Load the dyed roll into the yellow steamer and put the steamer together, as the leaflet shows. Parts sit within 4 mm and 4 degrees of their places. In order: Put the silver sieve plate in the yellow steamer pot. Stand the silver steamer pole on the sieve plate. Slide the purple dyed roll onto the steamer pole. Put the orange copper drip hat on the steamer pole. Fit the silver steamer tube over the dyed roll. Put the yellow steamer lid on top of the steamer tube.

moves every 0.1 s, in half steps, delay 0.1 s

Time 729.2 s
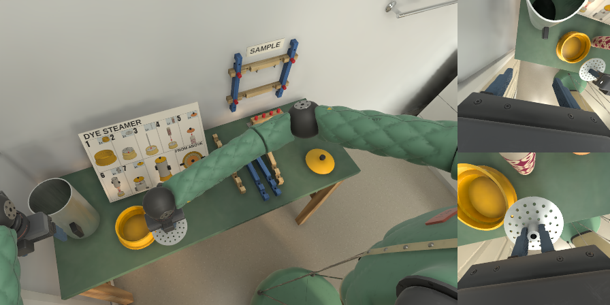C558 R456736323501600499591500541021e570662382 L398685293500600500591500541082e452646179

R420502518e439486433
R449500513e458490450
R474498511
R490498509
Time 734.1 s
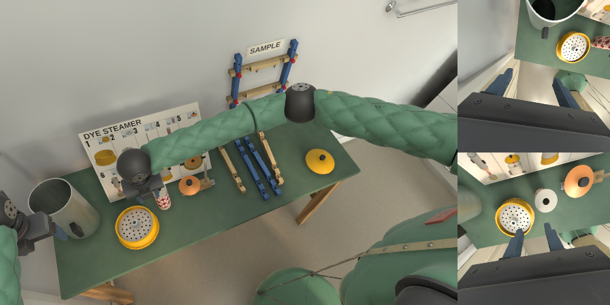C558 R455710342499600500591501541042e574648397 L398684293500600500591500541082e452646179

R599452575
R599458575
R602462578
R600470577e586496558
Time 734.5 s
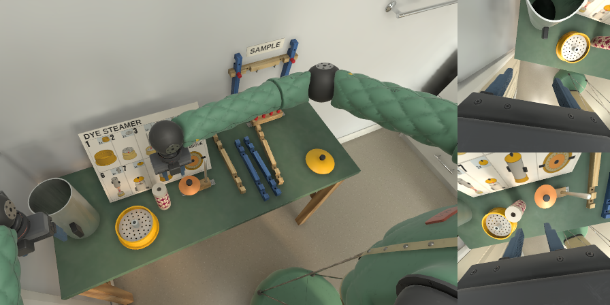C558 R478699360499600500591501541042e594644414 L398685293500600500591500541082e452646179

R595484573
R578504557
R551518539
R525524517
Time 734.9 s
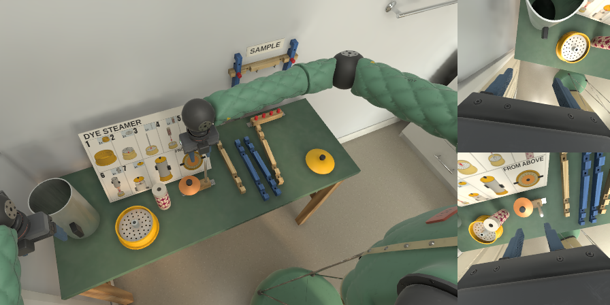C558 R493699371499600500591501541042e610644423 L398684293500600500591500541082e452646179

R509518504
R504510500
hold
hold
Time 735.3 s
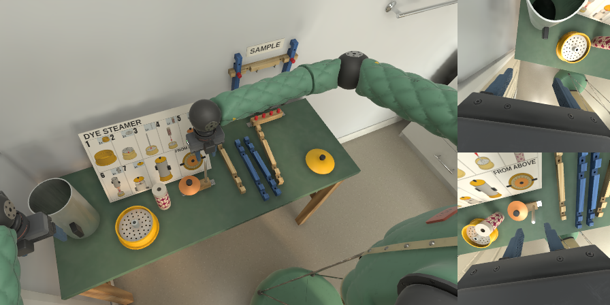C558 R495703373500600500591500541042e612645423 L397685293500600500591500541082e452646179

hold
hold
R503518503
R500542504
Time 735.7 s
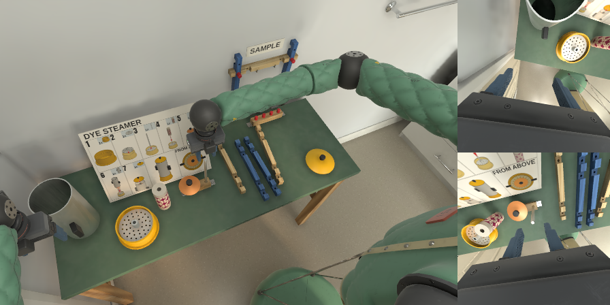C558 R495703373500600500591500541042e612646423 L398684293500600500591500541082e452646179

R501558503
R502556501502500501500
R504552500
R505540498
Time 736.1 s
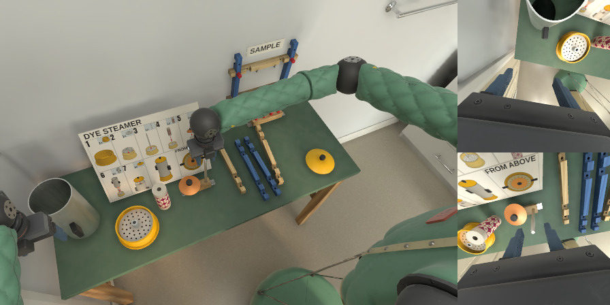C558 R494715373500600500591500541042e612651421 L398685293500600500591500541082e452646179

R503522499
R503512499500500500460
R503502499500500500460
R503498499500500500460
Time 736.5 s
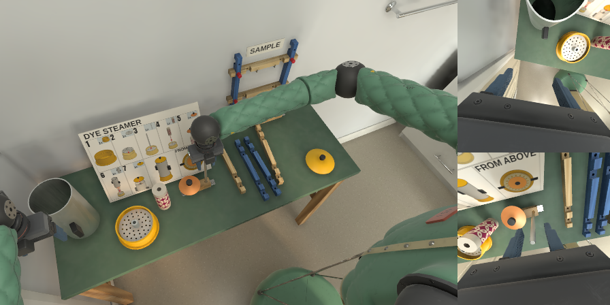C558 R495720373500600500591500541042e612653420 L398684293500600500591500541082e452646179

R503496499500500500466
hold
hold
R504494500
R504476500
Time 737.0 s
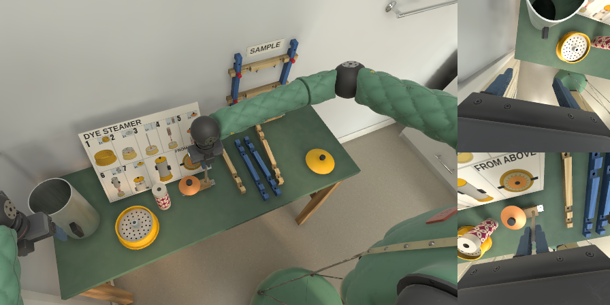C558 R495720373500600500591500541009e612652420 L398685293500600500591500541082e452646179

R504454500
R503434499
R499424493e480476502
R492418477e467478495
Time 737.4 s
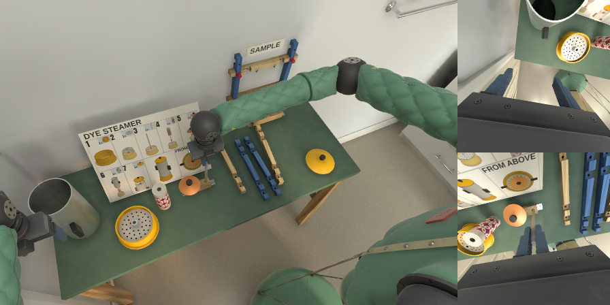C558 R495710373500600500591500541009e611647422 L398685293500600500591500541082e452646179

R485426454
R468448428
R454474409
R435488403
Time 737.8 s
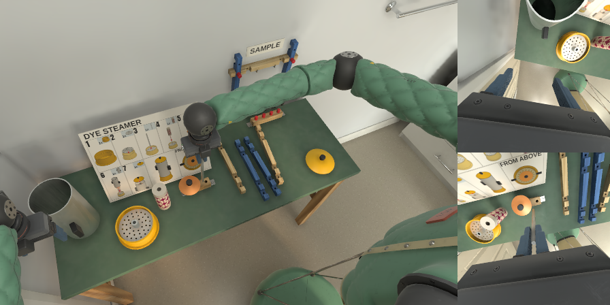C558 R489698361500600500591500541009e599644418 L398684293500600500591500541082e452646179

R420492412
R406494421e393502420
R397496430e394500412
R394496438e397496406
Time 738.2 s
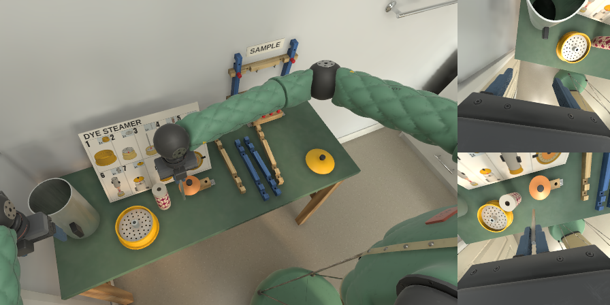C558 R467697342501600500591499541009e578644403 L398685293500600500591500541082e452646179

R395494445
R399494451
R408494456
R433496467
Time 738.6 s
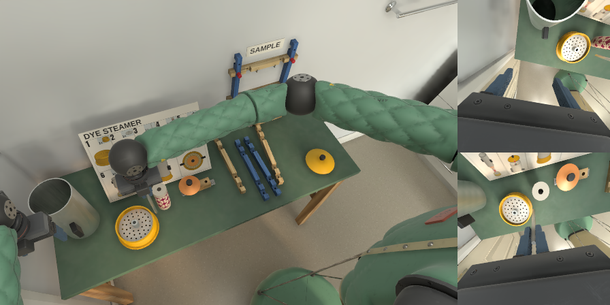C558 R447697332501600500591499541009e560640385 L398685293500600500591500541082e452646179

R460496481
R481496494
R493496497
R498496499 L504496500
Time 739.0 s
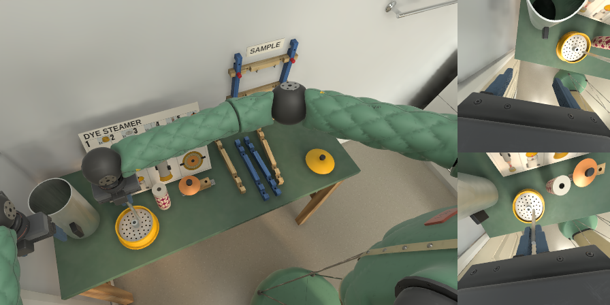C558 R438697328500600500591499541009e555638379 L398685293500600500591500541082e452646179

hold
hold
hold
hold
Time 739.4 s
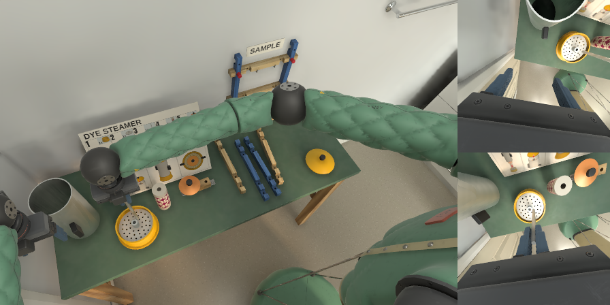C558 R438697328500600500591500541009e555638379 L398685293500600500591500541082e452646179

hold
hold
hold
hold
R493500495
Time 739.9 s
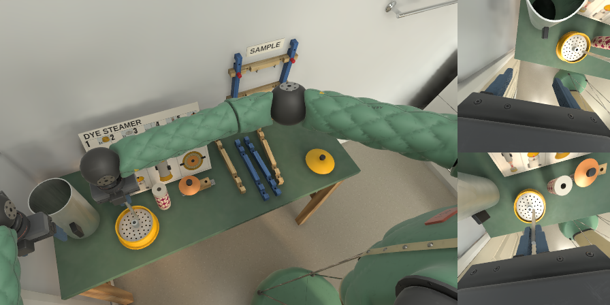C558 R438697328500600500591500541009e555638379 L398685293500600500591500541082e452646179

R484506491
R487512490501500503500
R493516495
R501516498
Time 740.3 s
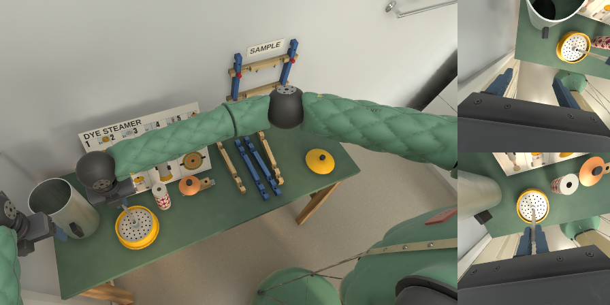C558 R434700326499600501591500541009e553639376 L398685293500600500591500541082e452646179

R503514499
R504518500e488516471
R504520500e489520469
R503526499
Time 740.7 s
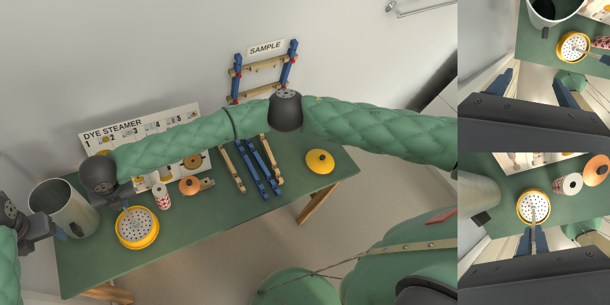C558 R435704326499600500591501541009e553642374 L398685293500600500591500541082e452646179

R503526499
R503520497
R503510497
R504502500
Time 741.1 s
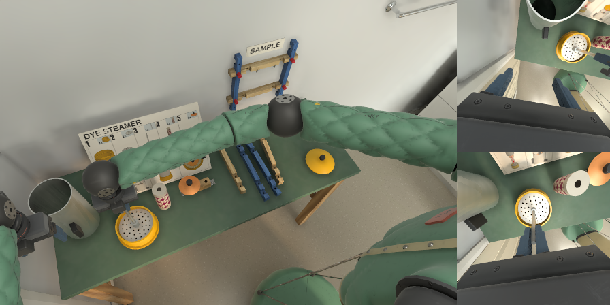C558 R434709326499600501591500541009e553644373 L398685293500600500591500541082e452646179

hold
hold
hold
R504496500500500500500
hold
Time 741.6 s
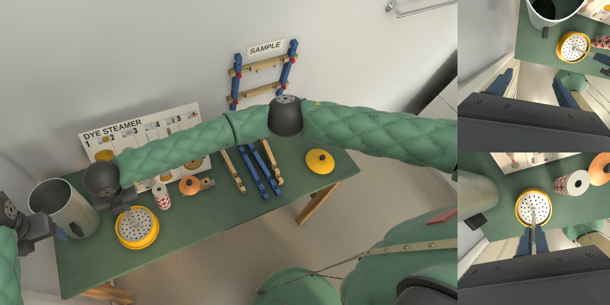C558 R435709326499600500591501541009e554644373 L398685293500600500591500541082e452646179

hold
hold
R503496499500500500535
hold
hold
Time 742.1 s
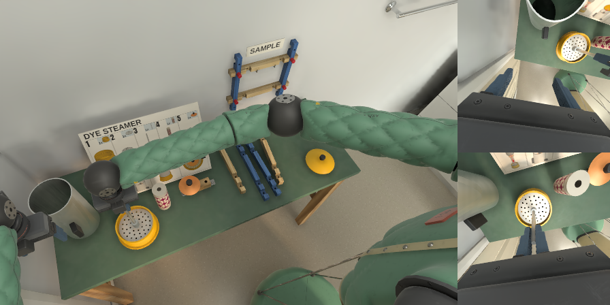C558 R435709326499600500591501541009e554644373 L398685293500600500591500541082e452646179

hold
R504496500
hold
hold
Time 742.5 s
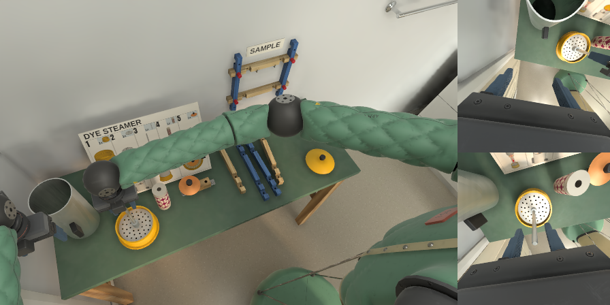C558 R435709326499600500591501541044e554644373 L398685293500600500591500541082e452646179

R503478499
R503456499
R503432499
R506420501
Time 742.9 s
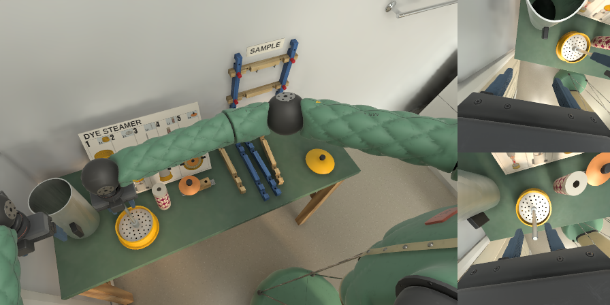C558 R434704326499600500591501541044e553640375 L398685293500600500591500541082e452646179

R525422508
R550440515501500498512 L504496500
R581456524e539508551 L518498514
R607470530 L536500533
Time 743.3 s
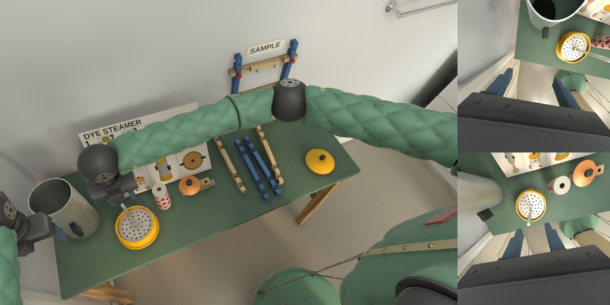C558 R441689328499600501591500541056e559636386 L398685293500600500591500541082e452647180

R621484536498500499500 L558504557
R628488537 L577506579e492542564
R629494535 L590510590e487532571
R625496534 L590510590e489534576
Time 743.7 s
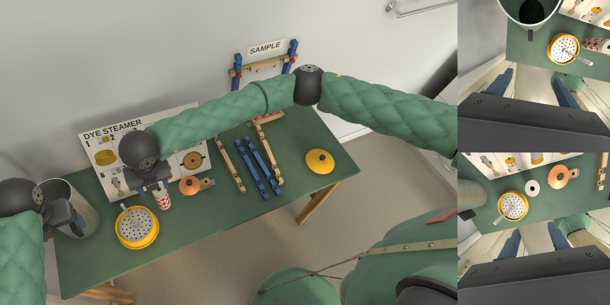C558 R470686336499600500591501541056e578640404 L414687309500600500591500542082e451653190

R625498534 L592514589e486526579
R627498534 L593518592e490532585
R627496534 L590522590e497542590
R629496535 L592532591e497534590
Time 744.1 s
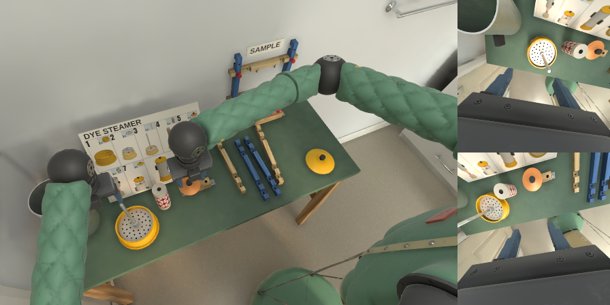C558 R493685343499600500591501541056e599643418 L431690327500600500591500542082e449660206

R627496534 L588542585e503534586
R629496535 L584556584e514548589
R619498531 L571572569
R609498529 L557582555
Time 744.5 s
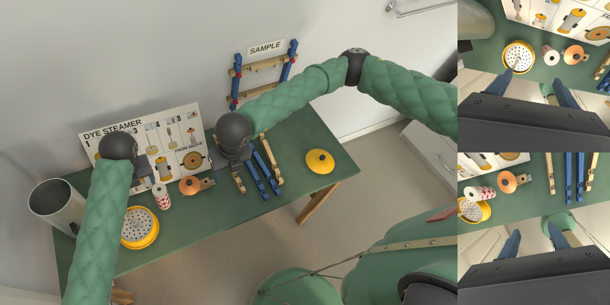C558 R522685351499600500591501541056e621643428 L450704346500600500591500541082e452668221

R585498521 L536572533
R557498514 L520554515
R532498507 L506532502
R518498503 L503516499
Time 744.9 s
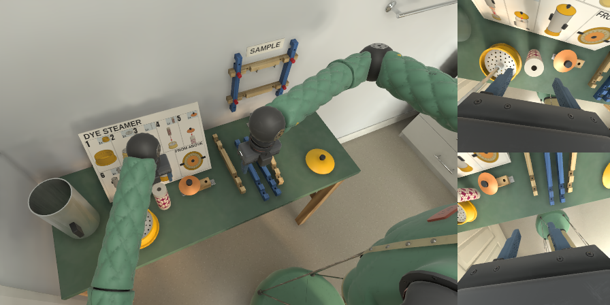C558 R535685355499600500591501541056e633643431 L455716351500600500591500541082e455674225

R510498502 L502506501
hold
hold
R504498500
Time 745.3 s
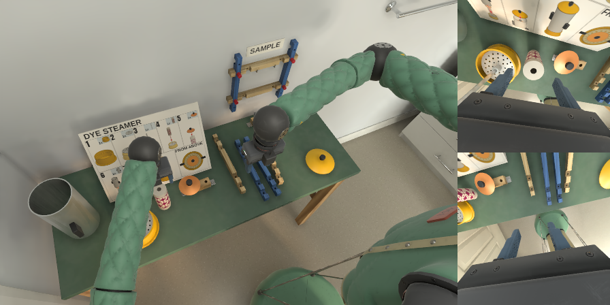C558 R535685355500600500591500541056e634643432 L455718351500600500591500541082e456675225

hold
L503510499
L503530499500502500500
L503544499
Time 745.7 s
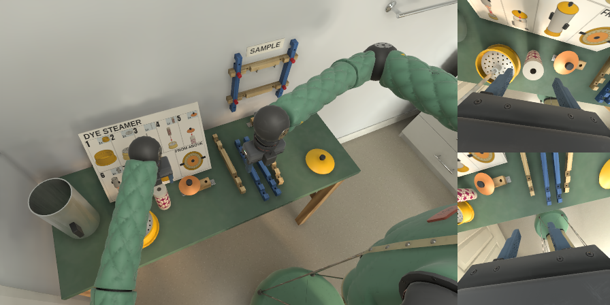C558 R536685355500600500591500541056e634643432 L455721351500600500591500541082e456676225

L503550499
L504542500
L503532499499500502500
L503516499
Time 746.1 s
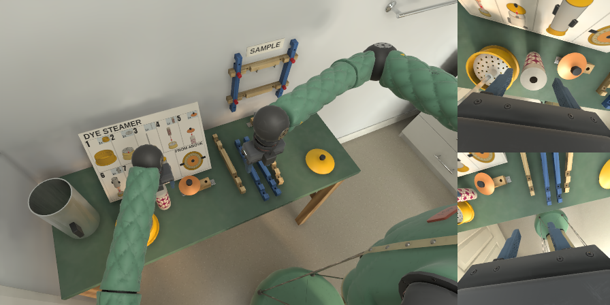C558 R536685355500600500591500541056e634643432 L455730351500600500591500541082e458678224

L504510500500500500460
L504502500500500500460
L503498499500500500460
hold
